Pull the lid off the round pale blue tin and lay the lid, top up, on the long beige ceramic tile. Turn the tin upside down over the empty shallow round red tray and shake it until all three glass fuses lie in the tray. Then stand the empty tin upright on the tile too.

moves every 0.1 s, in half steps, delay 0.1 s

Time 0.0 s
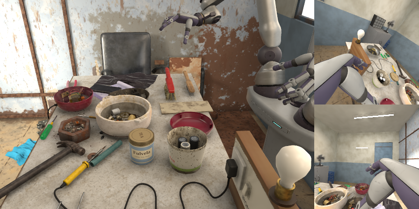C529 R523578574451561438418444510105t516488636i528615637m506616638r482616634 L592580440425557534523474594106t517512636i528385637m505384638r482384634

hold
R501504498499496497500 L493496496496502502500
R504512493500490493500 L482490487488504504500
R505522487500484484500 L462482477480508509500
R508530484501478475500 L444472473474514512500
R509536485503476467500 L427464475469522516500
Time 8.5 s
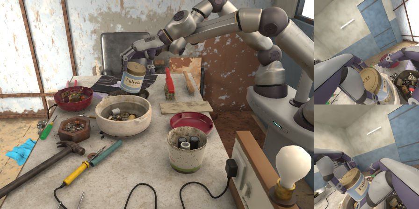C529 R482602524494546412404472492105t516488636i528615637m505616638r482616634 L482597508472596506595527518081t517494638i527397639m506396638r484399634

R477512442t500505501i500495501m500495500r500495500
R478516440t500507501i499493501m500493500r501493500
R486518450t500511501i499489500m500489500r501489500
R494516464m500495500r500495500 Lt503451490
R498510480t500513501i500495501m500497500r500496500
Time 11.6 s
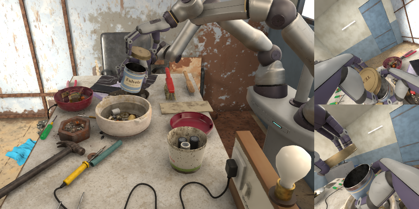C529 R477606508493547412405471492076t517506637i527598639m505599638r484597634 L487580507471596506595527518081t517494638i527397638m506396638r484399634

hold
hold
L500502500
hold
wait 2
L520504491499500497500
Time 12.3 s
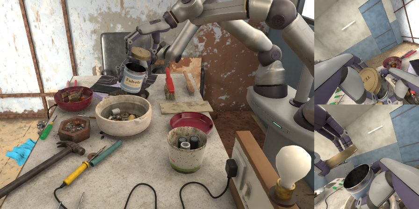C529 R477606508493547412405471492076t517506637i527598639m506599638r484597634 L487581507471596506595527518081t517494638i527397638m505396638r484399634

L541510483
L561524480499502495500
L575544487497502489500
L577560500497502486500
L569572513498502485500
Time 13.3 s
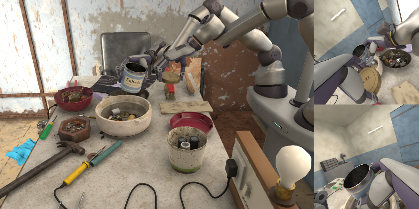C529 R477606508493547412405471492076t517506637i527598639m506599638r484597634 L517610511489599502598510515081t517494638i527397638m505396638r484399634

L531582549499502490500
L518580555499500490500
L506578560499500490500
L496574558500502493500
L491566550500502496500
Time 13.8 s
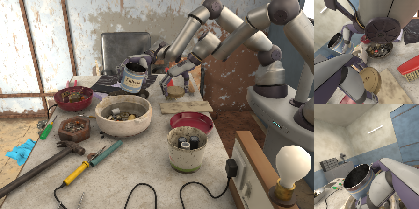C529 R477606508493547412405471492076t517506637i527598639m505599638r484597634 L523634527499600500599501514081t517494638i527397638m505396638r484399634

Ri499472498r500492499 L493562535499500497500
L495556520
L496544507
L499534502
L500518500
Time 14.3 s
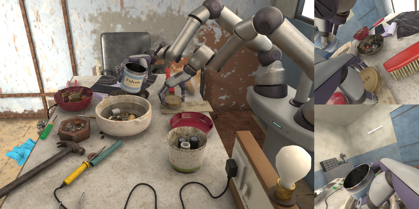C529 R477606508493547412405471492076t517506637i527598639m506599638r484597634 L522648533500600500599500514081t517494638i527397638m505396638r484399634

hold
L500500500
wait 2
L501504498
L503508495
L503510495
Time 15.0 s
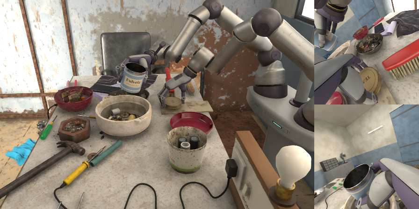C529 R477606508493547412405471492076t517506637i527598639m506599638r484597634 L522649532500600500599500514081t517494638i527397638m505396638r484399634

L503510495
L502512497
L501510498
Ri499472498 L500510500
Ri499472498 L500500500
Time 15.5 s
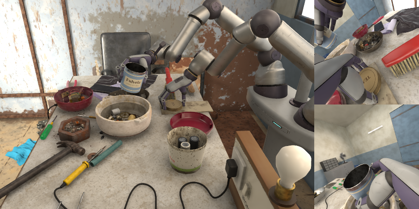C529 R477606508493547412405471492076t517506637i527598639m505599638r484597634 L522651531500600500599500514081t517494638i527397638m506396638r484399634

Ri499472498
Ri499472498
Ri499472498
Ri499472498
Ri499472498
Ri499472498 Lt502467497i499521501m500512500
Ri499472498 Lt500492500i500505500m500503500
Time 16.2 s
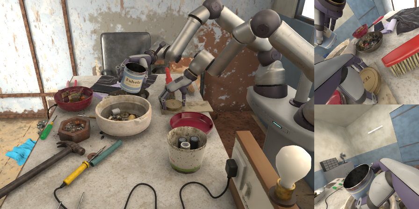C529 R477606508493547412405471492076t517506637i527598639m505599638r484597634 L522651531500600500599500514081t516494638i527397638m505396638r484399634

Ri499472498 Lt500501500i500499500m500499500r500499500
Ri499472498 Lt500501500i500499500m500499500r500498500
Ri499472498r500491500 Lt500501500i500498500m500498500r500497500
Ri499472498r500491500 Lt500501500i500498500m500497500r500497500
Ri499472498r500492500 Lt500503501i500496501m500496500r500496500
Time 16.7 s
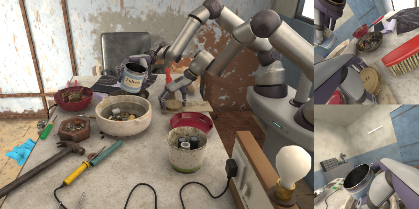C529 R477606508493547412405471492076t517506637i527598639m506599638r484597634 L522651531500600500599500514087t516497638i528394638m506393638r484397634

Ri499472498r500492500
Ri499472498r500492500 Lt500503500i500499500r500497500
Rt502553488i499472498r500492500 Li500502500r500498500
Ri499472498r500492500 L500494500t500502499
Ri499472498r500492500 L501474498
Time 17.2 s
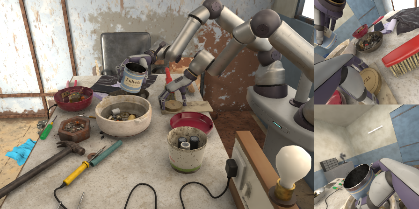C529 R477606508493547412405471492076t516506637i527598639m506599638r484597634 L522651531500600500599500514093t516501638i528393639m506390638r483393634

Ri499473498r500492500 L504452493499500502500t501506499i500495499m500496500r499493500
Ri499473498r500492500 L507436476500500504500t501507499
Ri499472498r500492500 L510430457499500506500t500507499
Ri499472498r500492500 L513430436498498508500t500504499
Ri499472498r500492500 L516436426498498508500i500499500
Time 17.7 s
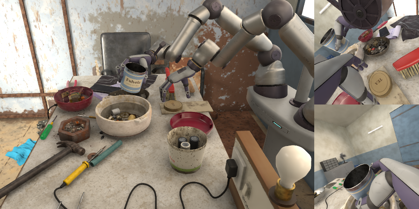C529 R477606508494547412405471492076t516506637i527598639m505600638r484597634 L524636525496600499599504514105t516509637i528388638m505386638r483386634

Ri499473498r500492500 L518438420499498509500
R503500499502500501500i499473498r500492500 L518438420499500509500t500501500
R514502499508502502500i499473498r500492500 L517440421498498508500
R528502500516506505500i499472498r500492499 L518438420498498508500
R546504502527508509500i499472498r500492499 L518438420498498508500
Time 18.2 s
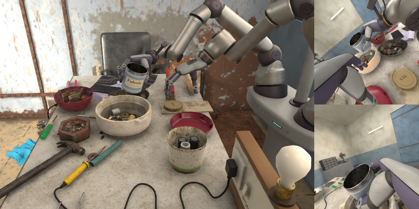C529 R480607509491552415405470492076t516506637i527598639m505600638r484597634 L529617501487599498598514515106t516510636i528387638m506386638r483386634

R560510501537508513500i499473498r500492500 L519440422498498508500
R572516501543510514500i499473497r500491500 L518440424498498508500
R579522501546512516500i499473498r500491500 L518442424498500508500
R582528500547512514500i499473498r500492500 L516442426499500509500
R578534498546510513500i499473498r500492500 L515444428499498509500
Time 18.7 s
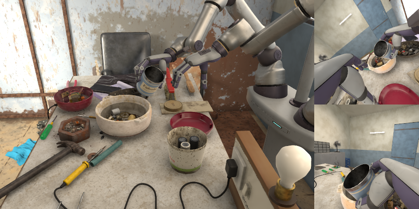C529 R496612510475575439409461490076t516506637i527598638m506600638r484597634 L533602482479598496596521516106t516510636i528387638m505386638r483386634

R579538496547510514500i499473498r500492500 L516444426498498508500
R581544497550512514500t503553488i499473498r500492500 L518442424498498508500
R578546498547512514500i499473498r500492500 L517440421498498508500
R570548500544510512500i499473498r500492500 L517438421499498509500
R558542500536508510500i499473498r500492500 L515442428499498509500
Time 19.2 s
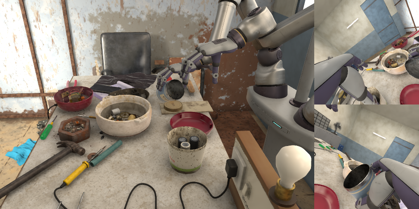C529 R519625512458589482413454481076t516506637i527598638m505600638r484597634 L537584458471595495594530517106t516510636i528387638m506386638r483386634

R545536499530508509500i499473498r499492500 L515450437498498508500
R531526500521506508500i499473498r499492500 L510464452
R522518499514504504500i499473498r499492500 L508474467498500503500
R512510500i499473498r499492500 L502486485
Ri499473498r499492500
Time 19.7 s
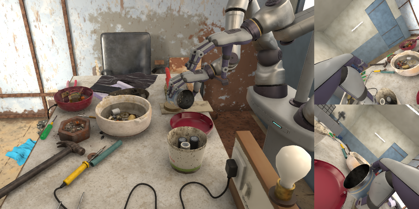C529 R527631512452588499415453477076t516506637i527598638m505600638r484597634 L540575447466594494592534517106t516510636i528387638m505386638r483386634

Ri499473498r499492500
Ri499473498r499492499
R498500499502500501500i499473498r499492499
R500500496507500504500i499473498r499492500
R502500489515500507500i499473498r499491500
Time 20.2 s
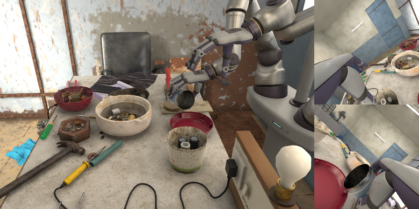C529 R527632512452588500415453476076t516506637i527598638m506600638r484597634 L539575447466594494592534517106t516510636i528387638m506386638r483386634

R504498481526500511500i499473498r499491500
R506500478536500514500i499473498r499492500
R507500476539498516500i499473498r499492500
R506500478537498515500t504553488i499473498r499492500
R508500479533500515500i499473498r499492500
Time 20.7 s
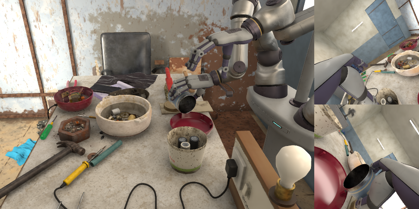C529 R528631508441576526421452461076t516506637i527598638m506600638r484597634 L539575447466594493592534517106t516510636i528387638m506386638r483386634

R508498479533500515500i499473498r499492500
R508498479533500515500t503553488i499473498r499492500
R507498481531500514500i499473498r499492500
R510498480531500514500i499473498r499492500
R510498480531500514500i499473498r499492500
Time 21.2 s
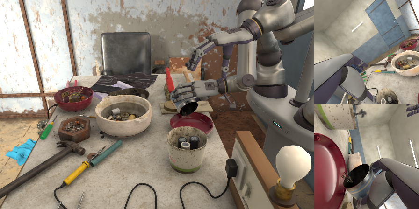C529 R529630504432558545427455448076t517506637i527598638m505599638r484597634 L539575447466594493592534517106t516510636i528387638m506386638r483386634

R510498480532500512500i499473498r499492500
R507496481532500512500i499473498r499492500
R508496479531498514500i499473498r499492499
R508496479531498514500i499473498r499492499
R509494477535498516500i499473498r499492500
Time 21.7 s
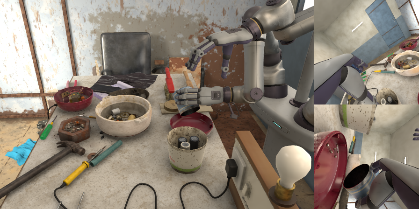C529 R532628498426530560433465434076t517506637i527598638m506599638r484597634 L539575447466594493592534517106t516510636i528387638m506386638r483386634

R510492476541500518500i499473498r499492500
R510488476544500520500t502553488i499473498r499492500
R510484476544500520500i499473498r499492500
R509484482539500516500i499473498r499492500
R507484485534500513500i499473498r499492500
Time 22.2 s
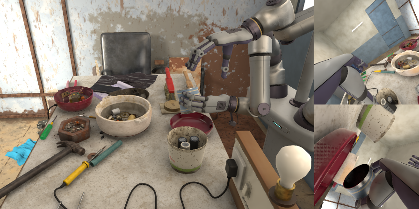C529 R534622492424493564437482424076t517506637i527598638m505599638r484597634 L539575447466594493592534517106t516510636i528387638m506386638r483386634

R504486489524498510500i499473498r499492500
R502488492515498507500i499473498r499492500
R501470498507500504500i499473498r499492500
R500452500i499473498r499492500
R500482500i499473498r499492500
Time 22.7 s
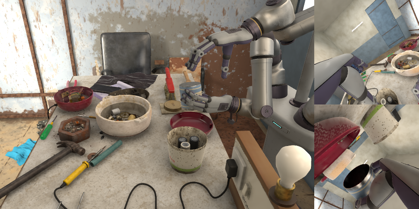C529 R535616490425480562439488422076t517506637i527598638m506599638r484597634 L539575447466594494592534517106t516510636i528387638m506386638r483386634

R500526500i499473498r499492500
R500512500i499473498r499492500
R500472500i499473498r499492500
R500488500i499473498r499492499
R500530500i499473498r499492499
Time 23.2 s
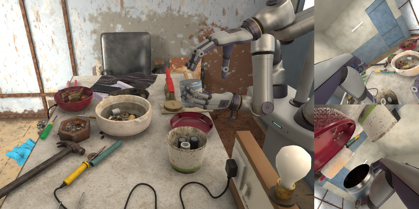C529 R535614490424480562439488422076t517506637i527598638m505599638r484597634 L539575447466594494592534517106t516510636i528387638m506386638r483386634

R500536500i500473498r499492500
R500514500i500473498r499492500
Ri500473498r499492500
R500500500i500473498r499492500
Ri500473498r499492500
R498500503493500496500i500473498r499492500
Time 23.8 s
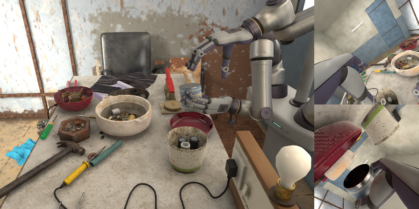C529 R535619490425480562439488422076t517506637i527598638m506599638r484597634 L539575447466594494592534517106t516510636i528387638m506386638r483386634

R498498508485500493500i500473498r499492500
R495496516474500489500i500473498r499492500
R493496519465500484500i500473498r499492500
R490494529452502478500i500473498r499492500
R488494535440502476500i500473498r499492500
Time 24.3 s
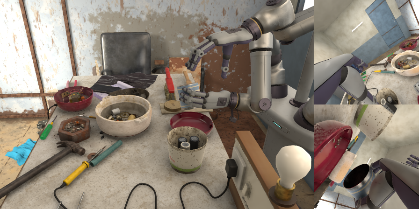C529 R534619494423502564437477426076t517506637i527598638m505599638r484597634 L539575447466594494592534517106t516510636i528387638m505386638r483386634

R485494540433500472500i500473498r499492500
R486494543430500472500i500473498r499492500
R494496545427508486500i500473498r499492500
R506502544427518501500i500473498r499492499
R516506540429524513500i500473498r499492499
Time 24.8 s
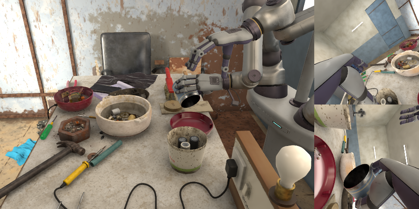C529 R532620505430554547428449452076t517506637i527598638m505599638r484597634 L539575447466594494592534517106t516510636i528387638m505386638r483386634

R520506537431530522500i500473498r499492500
R523508535433532525500i500473498r499492500
R524508538435534526500i500473498r499492500
R523510535435534526500i500473498r499492500
R523510535435532526500i500473498r499492500
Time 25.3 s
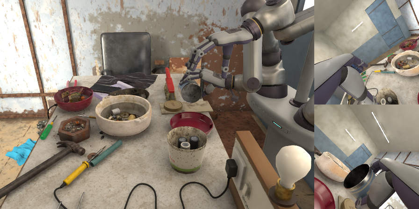C529 R537623514428564527437424515076t517506637i527598638m505599638r484597634 L539575447466594494592534517106t516510636i528387638m505386638r483386634

R525510536433532525500i500473498r499492500
R524512538433534525500t502553488i500473498r499492500
R524512538433534525500i500473498r499492500
R523512535433532525500i500473498r499492500
R523512532437532523500i500473498r499492500
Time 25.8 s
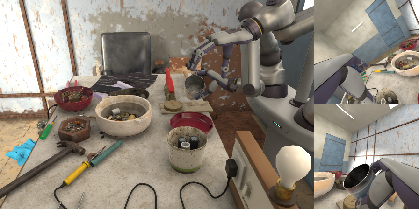C529 R544626525418556509472446579076t517506637i527598638m506599638r484597634 L539575447466594494592534517106t516510636i528387638m506386638r483386634

R523512532440530522500i500473498r499492500
R520508528446526519500i500473498r499492500
R516508524453522516500i500473498r499492500
R514508520461520514500i500473498r499492500
R511512516469516512500i500473498r499492500
